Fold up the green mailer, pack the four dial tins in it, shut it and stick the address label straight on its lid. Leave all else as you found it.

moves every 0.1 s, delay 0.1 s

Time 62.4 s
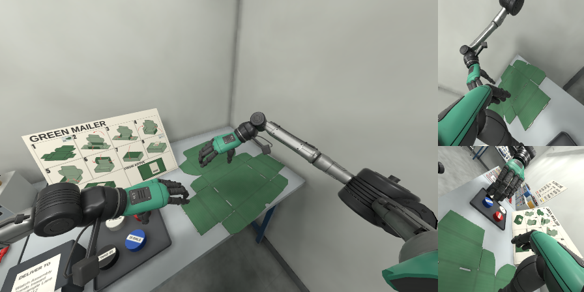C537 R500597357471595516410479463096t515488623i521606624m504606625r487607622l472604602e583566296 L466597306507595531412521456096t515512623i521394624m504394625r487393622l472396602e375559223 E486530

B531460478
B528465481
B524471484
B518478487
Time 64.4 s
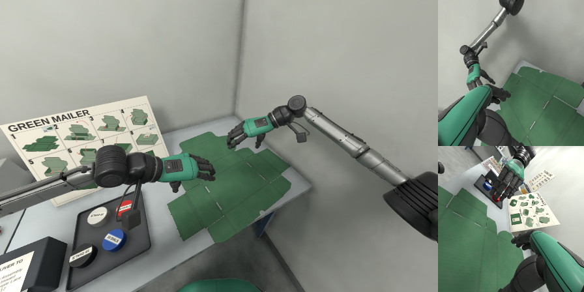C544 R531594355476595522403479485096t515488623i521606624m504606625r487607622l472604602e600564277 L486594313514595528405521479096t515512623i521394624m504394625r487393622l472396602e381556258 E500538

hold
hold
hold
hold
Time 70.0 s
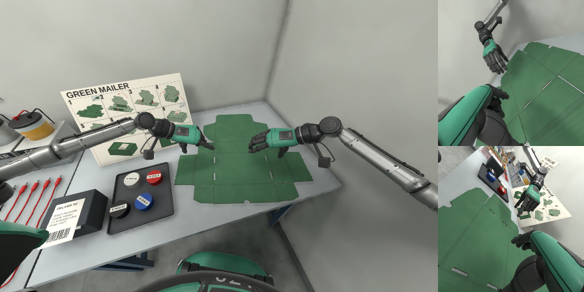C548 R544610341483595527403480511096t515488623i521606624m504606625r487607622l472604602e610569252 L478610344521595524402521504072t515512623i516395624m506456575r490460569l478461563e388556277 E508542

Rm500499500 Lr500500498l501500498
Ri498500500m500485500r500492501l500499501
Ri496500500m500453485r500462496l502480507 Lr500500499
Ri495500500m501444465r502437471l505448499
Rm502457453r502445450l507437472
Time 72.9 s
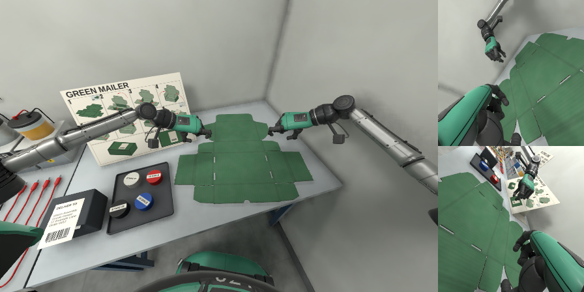C548 R560605357485595527403481513036t515512612i515582613m506543575r490540566l479539560e605565263 L479605353518595526402521494035t515488611i515419612m506457575r490460566l479461560e391556281 E508542

R503533513500502499500 L504536514
R502538514500502500500 L505541515e518516510
R502533511500502500500 L504535513
R501524506 L502525507
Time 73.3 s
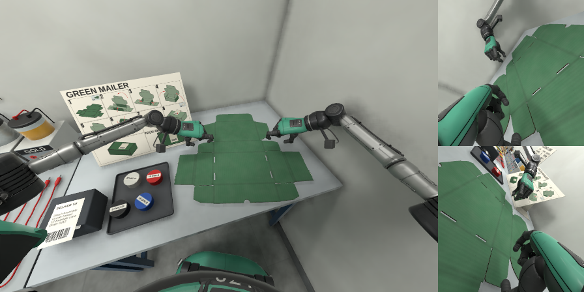C549 R561617362486595527403482515036t515512612i515582613m506543575r490540566l479539560e600568266 L480617358519595525402521494035t515488611i515419612m506457575r490460566l479461560e396561283 E508542

R501516501 L500517500
R500507499 L500507499
hold
hold
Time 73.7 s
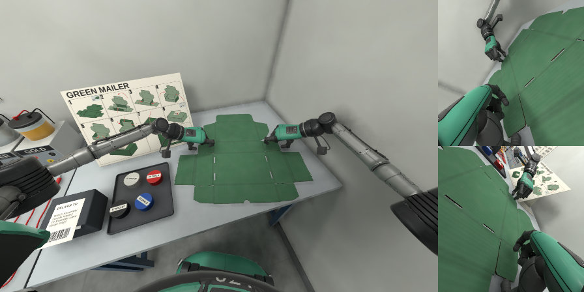C548 R562625363487595527403482516036t514512611i515582613m506543575r490540566l479539560e596570268 L481625360519595526402521494035t514488611i515419612m506457575r490460566l479461560e399565284 E508542

Lt501501501
hold
hold
R501499501
Lt501501501
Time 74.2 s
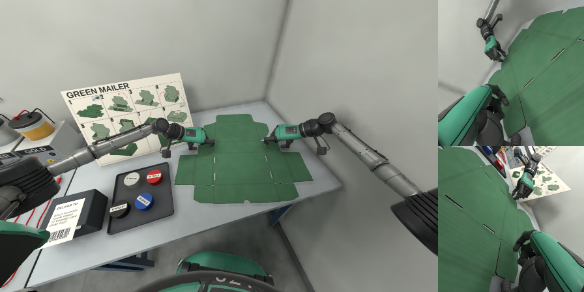C548 R562625363487595527403482516036t515512611i515582613m506543575r490540566l479539560e596570268 L481625360518595526402520494035t514488611i515419612m506457575r490460566l479461560e399565285 E508542

hold
L500502500500500500500
hold
Lt502501501
R500501500 Lt502501502
R500502500 L500501499
R500502500 L500501499
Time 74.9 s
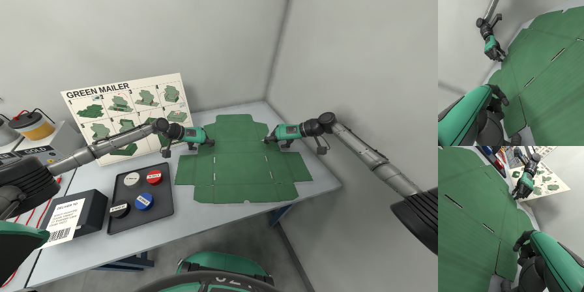C548 R562625363487595527403482516036t515512611i515582613m506543575r490540566l479539560e596570268 L481625360518595526402520494035t515488611i515419612m506457575r490460566l479461560e399565285 E508542

Rt501500500
Lt501502501
Rt501500501
hold
R496501501 L503502500t501502500
R489502503 L509502499
R487502503 L511502499
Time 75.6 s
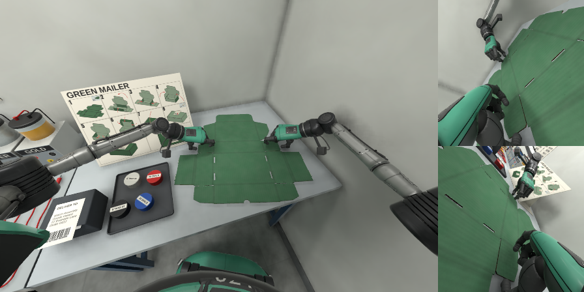C548 R562625364487595527403482516036t515512612i515582613m506543575r490540566l479539560e596570269 L481624360518595526402520494036t515489612i515419612m506457575r490460566l479461560e399565285 E508542

Rt501500501
R495502501 L504501499t501499500
R496500501t502503500 L503499500t501497500
R496495501 L504494500
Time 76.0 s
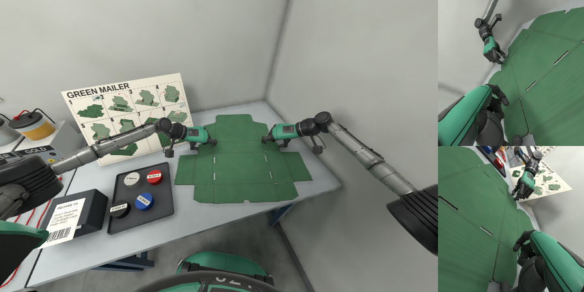C548 R559624365488595527403483516038t515509612i515582613m506543575r490540566l479539560e595570269 L483624360517595526402520494039t515491612i515419612m506457575r490460566l479461560e400565286 E508542

R495487500t502504499 L505485500t501496499
R492478500500499502500t501505498 L508477499500501498500t501495498
R487474499501499505500t501506498 L512473498500501495500t500494498
R483476498501499507500t501507498e504497499 L516475499500501493500t500493497
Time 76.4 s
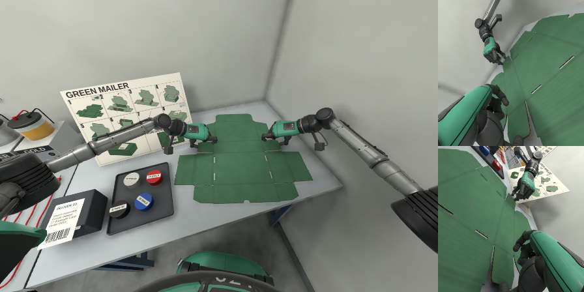C548 R558619364487595527403482516039t515508613i515582613m506543575r490540566l479539560e596569269 L484619360518595526402520494039t516492613i515419612m506457575r490460566l479461560e399563285 E508542

R480481499501498507500t501507497e503498500 L519480499501502493500t500493497
R483490500t502507497e500500501 L517489499t501493497
Rt503506498 L510499500499500499500t501495499
R500510501499501499500 L499509500499499502500
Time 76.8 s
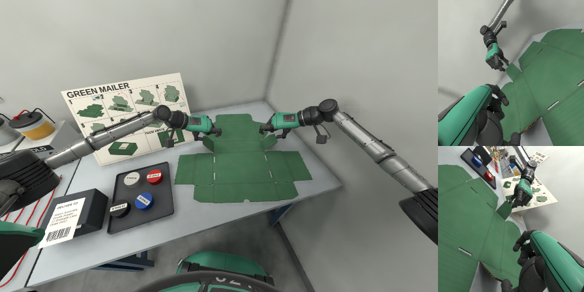C548 R553609364480594529404476513034t514513610i515582613m506543575r490540566l479539560e598567269 L489609360525593527404527497033t514486610i515419612m506457575r490460566l479461560e400562287 E508542

R511520501498501496500t502501501 L488519499499499504500t502500502
R516523501498501496500t502500502 L483522499499499504500e495499496
R515519502499501497500t503500503 L484518500499499503500t503500503
R512517501 L488516500t503499502
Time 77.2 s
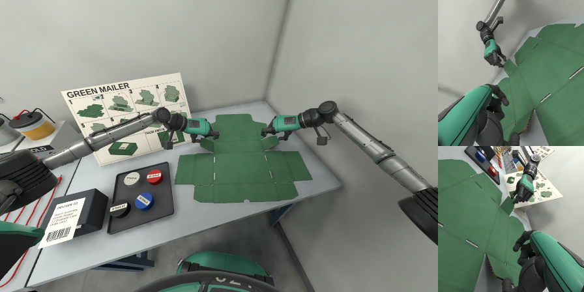C548 R557614364486595527403481515034t514513610i515582613m506543575r490540566l479539560e598567269 L485614360519594526402522495034t514487610i515419612m506457575r490460566l479461560e399562286 E508542

R509523500 L490522499t502501501
R505521499t499498500 L494522498t499502500
R502511499
Rt498498500 L500502500
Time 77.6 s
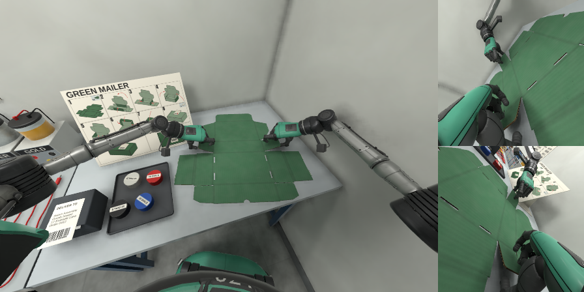C548 R561623364487595527403482516034t517514612i515582613m506543575r490540566l479539560e595569269 L481623359518595526402521494034t517487612i515419612m506457575r490460566l479461560e398564284 E508542

hold
L500500500
R494500500 L505499500
R483499501 L515498501
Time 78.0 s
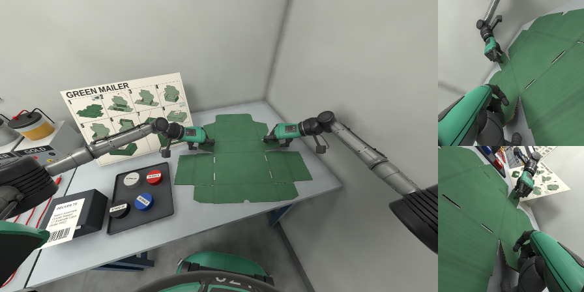C548 R561624364487595527403482516035t515512612i515582613m506543575r490540566l479539560e595569269 L481624359518595526402521494035t515488612i515419612m506457575r490460566l479461560e398564284 E508542

R478496501 L520496501
R481491501 L517491501
R485487500500499501500 L515487500500500499500
R485483499501498504500 L516484499500501496500
